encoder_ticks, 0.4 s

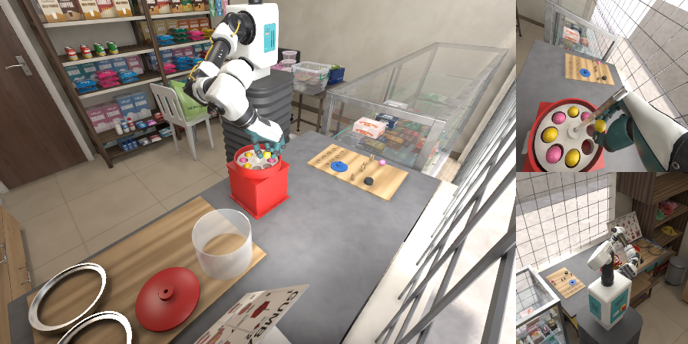R joints 32 58 75 87 -98 -53, 445 -505 206, -7 6 -100, 62 78 1, 19, tips 14 29 125, 24 63 126, 6 64 126, -10 40 64, -21 39 58. Torso joints 432. Base. Camera 804 -960 584, -52 60 -61, 77 64 -3
2417,2704,2904,3038,929,1446,19,14,29,125,24,63,126,6,64,126,-10,40,64,-21,39,58,432,0,0,2048

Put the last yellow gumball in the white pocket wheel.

2410,2696,2898,3028,938,1435,4,15,33,124,23,60,126,6,64,125,-10,40,64,-21,39,58,432,0,0,2048
